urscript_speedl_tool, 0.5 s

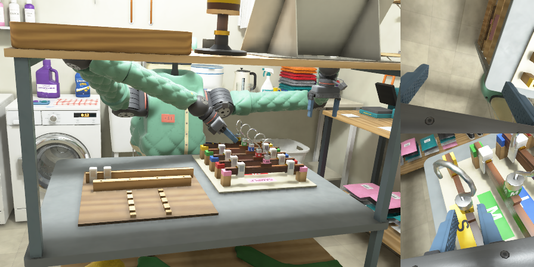R 164 406 1453, 76 64 7, 9 0 -100, 30. L 541 292 1504, 0 100 0, -97 0 -26, 110. Base. Camera 500, 1 26 97, 100 -5 0

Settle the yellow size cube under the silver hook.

speedl(in_tool([0.000, 0.000, 0.003, 0.00, 0.00, 0.00]), a=5) # right
rq_move(226) # right
speedl(in_tool([0.000, 0.000, 0.000, 0.00, 0.00, 0.00]), a=5) # left
rq_move(0) # left
set_base([0.000, 0.000, 0.000])
